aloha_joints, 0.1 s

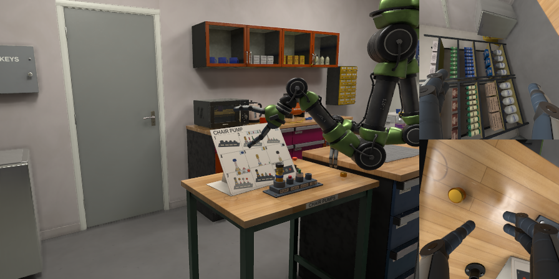R joints -5 -20 121 -40 -98 -97, 339 -266 86, 1 1 -100, -9 100 1, 45, tips 0 -32 145, 12 31 146, -12 31 146. L joints 23 2 138 1 -110 0, 527 411 368, 87 36 -34, -31 -14 -94, 126, tips 0 75 145, 12 -74 147, -12 -74 147. Torso joints 814. Base. Camera -13 1423 537, 56 -81 -19, -82 -57 -2
[0.408, 0.031, 2.412, 0.009, -1.917, -0.002, 1.00, 0.000, 0.075, 0.145, 0.012, -0.074, 0.147, -0.012, -0.074, 0.147, -0.090, -0.346, 2.113, -0.698, -1.716, -1.690, 0.36, 0.000, -0.032, 0.145, 0.012, 0.031, 0.146, -0.012, 0.031, 0.146, 0.814, 0.000, 0.000, 0.000]

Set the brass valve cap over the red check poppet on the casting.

[0.408, 0.031, 2.411, 0.009, -1.917, -0.001, 1.00, 0.000, 0.075, 0.145, 0.012, -0.074, 0.147, -0.012, -0.074, 0.147, 0.048, -0.355, 2.094, -0.708, -1.756, -1.611, 0.36, 0.000, -0.032, 0.145, 0.012, 0.031, 0.146, -0.012, 0.031, 0.146, 0.814, 0.000, 0.000, 0.000]
